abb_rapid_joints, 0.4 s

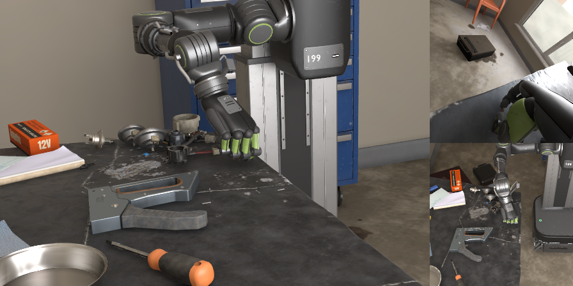R joints 149 90 32 97 -80 -64 -21, 464 -348 6, -15 -7 -99, 89 43 -16, 4, tips 19 35 98, 22 62 96, 7 50 68, -12 47 61, -26 44 55. Torso joints 573. Camera 1653 -757 429, -91 28 -30, 31 95 -5
MoveAbsJ [148.8,89.9,31.7,97.0,-80.3,-64.5,-20.9], vmax, fine, tool0;
g_MoveTo 4.3;
Set_thumb [18.5,35.3,97.7];
Set_index [21.6,61.7,96.3];
Set_middle [6.6,49.9,67.6];
Set_ring [-12.1,46.9,60.5];
Set_little [-26.2,43.8,55.5];
Set_torso [572.5];

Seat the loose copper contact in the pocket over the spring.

MoveAbsJ [145.0,83.0,30.4,90.0,-65.1,-64.4,-44.9], vmax, fine, tool0;
g_MoveTo 1.7;
Set_thumb [18.6,37.4,96.4];
Set_index [21.7,60.3,95.7];
Set_middle [6.6,49.8,68.0];
Set_ring [-12.1,46.4,60.9];
Set_little [-26.1,43.8,55.4];
